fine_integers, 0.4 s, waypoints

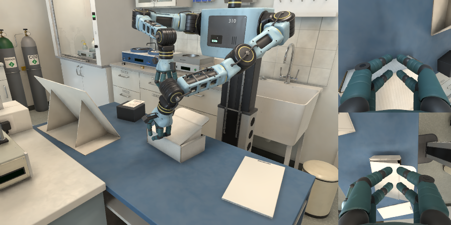R 423 -100 1115, 0 0 -100, -99 11 0, 7, tips 19 -12 131, 19 11 131, -19 11 131, -19 -11 131. L 580 -9 979, -7 -42 -90, -15 -89 43, 7, tips 18 11 131, 19 -12 131, -19 -11 131, -19 12 131. Base. Camera 1162 582 1407, -69 -62 -38, -67 74 1
42304,-9960,111471,20904,-23420,-45,687,1868,-1163,13118,1857,1144,13056,-1857,1118,13086,-1857,-1098,13090,57990,-936,97864,26935,-2205,-457,654,1827,1117,13098,1857,-1158,13072,-1857,-1120,13084,-1857,1154,13067,0,0,0

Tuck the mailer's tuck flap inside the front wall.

39631,-3453,108737,20542,-23000,-963,717,1867,-1152,13042,1857,1182,13069,-1857,1157,13099,-1857,-1136,13103,56009,-1018,97377,26935,-2509,-538,644,1828,1134,13105,1857,-1185,13082,-1857,-1160,13085,-1857,1166,13063,17,2,0
